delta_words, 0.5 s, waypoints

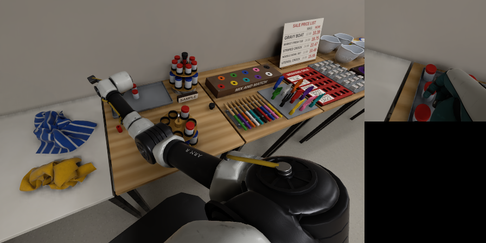R -346 539 564, -39 91 -12, -29 0 96, 27, tips 15 17 124, 15 76 125, 6 43 74, -10 41 66, -22 39 59. Base. Head -37 48. Camera 630, 3 78 63, 100 -3 0

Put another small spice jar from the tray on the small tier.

R left 2 down 1t500500500i500499500m500500500r500500500l501500499 B535640394 E500500
